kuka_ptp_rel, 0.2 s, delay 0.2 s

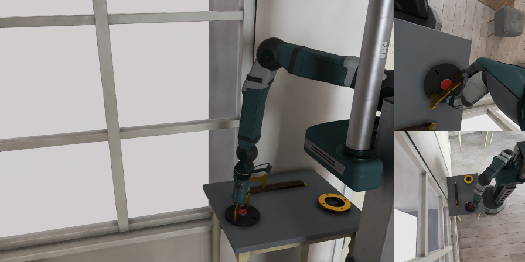R joints -44 72 103 -4 -99, 393 276 86, 58 -27 -77, -57 54 -61, 12, tips 15 10 124, 20 36 70, 6 37 69. Torso joints 874. Camera -710 718 863, 90 -22 -38, -24 -97 -1

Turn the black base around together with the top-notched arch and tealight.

PTP_REL {A1 0.32, A2 0.22, A3 -0.13, A4 1.44, A5 -8.20}
GRIP(11.4)
